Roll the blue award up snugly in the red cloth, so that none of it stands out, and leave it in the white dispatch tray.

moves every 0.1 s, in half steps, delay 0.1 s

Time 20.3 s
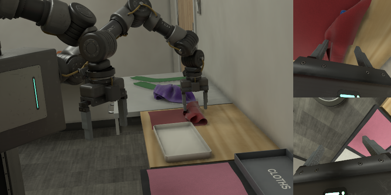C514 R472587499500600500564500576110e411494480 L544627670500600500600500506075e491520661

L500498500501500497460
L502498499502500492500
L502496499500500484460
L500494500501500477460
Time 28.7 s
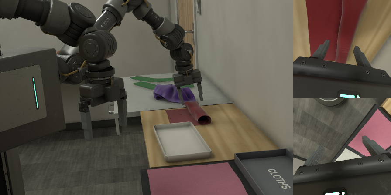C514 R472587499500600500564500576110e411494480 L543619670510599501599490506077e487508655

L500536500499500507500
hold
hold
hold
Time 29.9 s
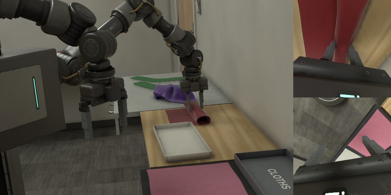C514 R472587499500600500564500576110e411494480 L545626670506600500600494506034e492514655

L504492500503500452490
L504492500504500438490e431488548
L504494500504500429500e432506554
L504498500505500426500
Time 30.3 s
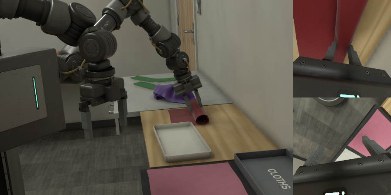C514 R472587499500600500564500576110e411494480 L546626670537593502593463505034e481511663

L505502502505500426490
L505504502505500435490
L505504502503498448490
L503502501503498469500
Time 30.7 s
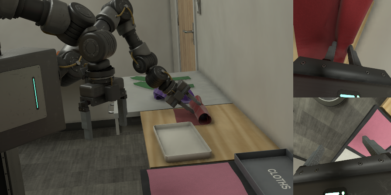C514 R472586499500600500564500576110e411494480 L547626670576564504564423504032e471522676

L500500500501500486500
hold
hold
hold
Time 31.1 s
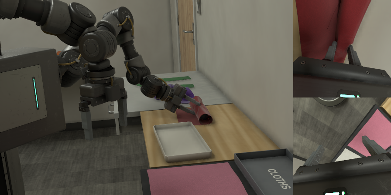C514 R472586499500600500564500576110e411494480 L547627670585553505553415503032e471530679

hold
hold
hold
L500496500
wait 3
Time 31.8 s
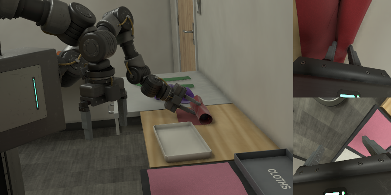C514 R472586499500600500564500576110e411494480 L547626671585553505553415503032e471529679

L490496499500500504510
L480494497499500510504
L469490497497500520500
L459492496497500531500
L457490497498500542500
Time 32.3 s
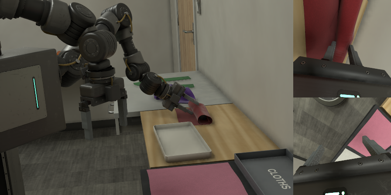C514 R472586499500600500564500576110e411494480 L544626670581559505559419504036e469524678

L459488496498500549500
L470476496496500550500
L481466499497500548500
L491472500499500531500
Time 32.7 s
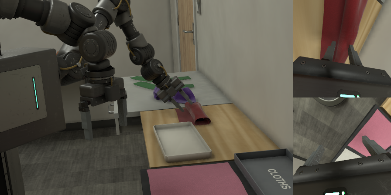C514 R472586499500600500564500576110e411494480 L536623670559581503581441505036e470508668

L497488499501500513500
hold
hold
L500500500
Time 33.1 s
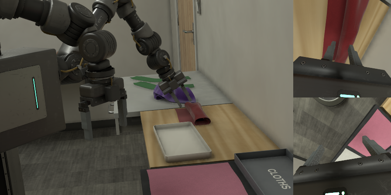C514 R472586499500600500564500576110e411494480 L535619670547588503588453505036e472502662

hold
hold
L500502500
hold
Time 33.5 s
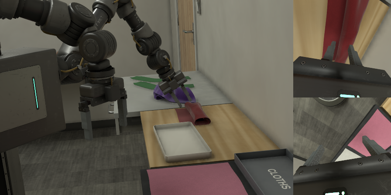C514 R472586499500600500564500576110e411494480 L535619670547588503588453505036e472502662

hold
hold
L516494500497500527540
L533490502495500553540
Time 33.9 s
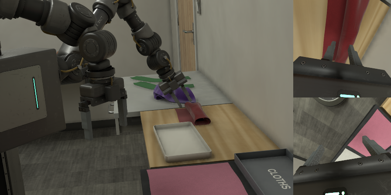C514 R472586499500600500564500576110e411494480 L535620670547588503588453505036e472503662

L550496504495500565540
L551512501497500559529
L534532499497498540500
L513546499499498523500
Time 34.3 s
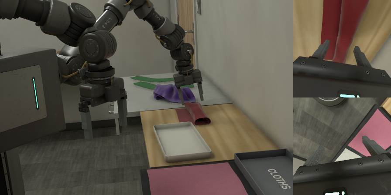C514 R472587499500600500564500576110e411494480 L543619670510599500599490505077e489507651

L498534501
hold
L499500498
hold
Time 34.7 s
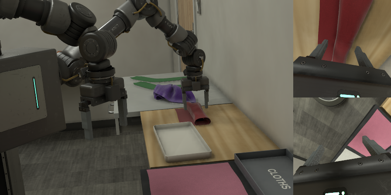C514 R472586499500600500564500576110e411494480 L545626670500600500600500506078e496514650

L500500500
L498504501500500500460
L500508500498500501460
L499510498499502498460e504504500
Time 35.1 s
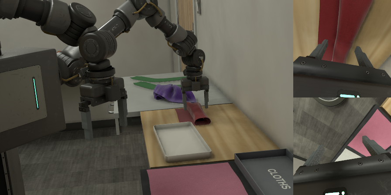C514 R472587499500600500564500576110e411494480 L545626670500600500600500506078e496514650

L502504499501500493460
L500498500502500487460
L502494499501500481460
L503492501502500471500
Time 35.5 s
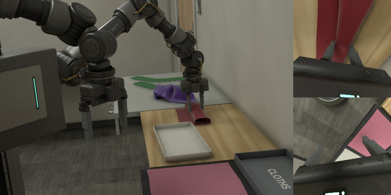C514 R472587499500600500564500576110e411494480 L545628670504600500600496506039e496514651

L504492500502500458500
L505492502504500445500
L505492502504500434500
L504494500505500426500e442516560
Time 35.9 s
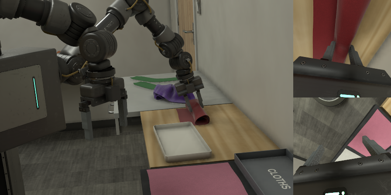C514 R472587499500600500564500576110e411494480 L546627670531595502595469506039e486510658

L506498499504500425500
L505500502505500431500
L505502502503500441500
L504500503503498460500
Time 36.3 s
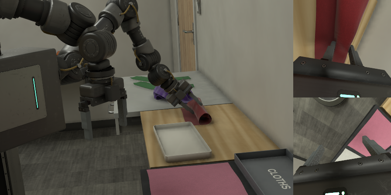C514 R472586499500600500564500576110e411494480 L547626670573568504568427504038e476519671

L503500501502500478500
hold
hold
hold
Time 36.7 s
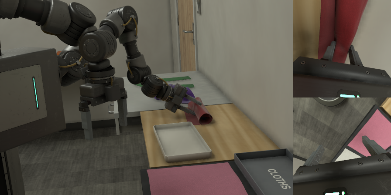C514 R472586499500600500564500576110e411494480 L548627671585553505553415503038e476528677

L490498499500500504510
L480496497499500510504
L468494495498500522500
L460492497498500533500
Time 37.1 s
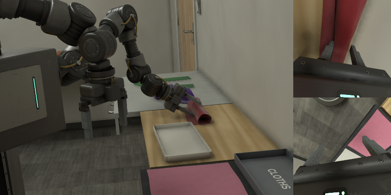C514 R472587499500600500564500576110e411494480 L546627670583556504555417503048e475526676

L455490498498500542500
L458486498497500548500
L469474497496500550500
L481466499497500548500
